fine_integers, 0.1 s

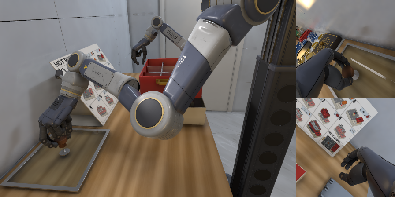R 463 -347 142, 0 0 -100, 96 26 0, 14, tips 15 32 125, 24 61 126, 6 61 125, -10 40 66, -22 39 60. L 562 286 66, 2 2 -100, -43 -90 -2, 30, tips 15 -22 125, 24 -67 126, 6 -67 125, -10 -43 56, -22 -42 51. Base. Camera 190 653 399, 21 -88 -43, -98 -21 -5
46343,-34736,14223,-19030,-24952,24,1423,1467,3192,12486,2354,6101,12556,583,6129,12540,-1011,4024,6593,-2175,3880,5979,56159,28598,6623,-30460,6823,-237,2978,1483,-2225,12472,2408,-6706,12620,615,-6700,12480,-1003,-4299,5594,-2170,-4177,5132,0,0,0

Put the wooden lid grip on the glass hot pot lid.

46357,-34735,14211,-19027,-24949,30,1458,1468,3139,12489,2351,6195,12559,581,6133,12538,-1014,4028,6591,-2152,3874,5983,56182,28637,5364,-30456,6814,-232,1525,1745,-4209,11980,2226,-5484,12305,573,-6027,12237,-1019,-4329,5573,-2118,-4144,5152,-1,3,-1
